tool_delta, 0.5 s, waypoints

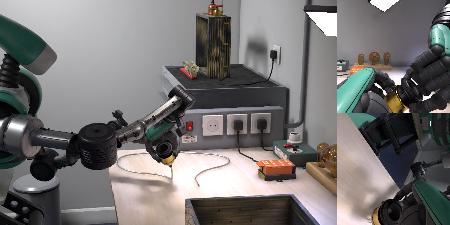R -16 536 1704, 24 79 57, -97 25 5, 33, tips 15 13 125, 15 79 125, 6 45 63, -10 42 56, -22 42 51. L -9 565 1730, 39 57 -72, -90 39 -18, 40, tips 15 -19 124, 21 -73 125, 4 -75 125, -12 -68 122, -28 -70 109. Camera 1455, 0 24 97, 100 0 0

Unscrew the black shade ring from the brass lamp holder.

R500500500500500501510t500493500i500509500m500498508r500498506l500498505 L500500499500500500485t501479495i500512498m500506498r500500500l500500500
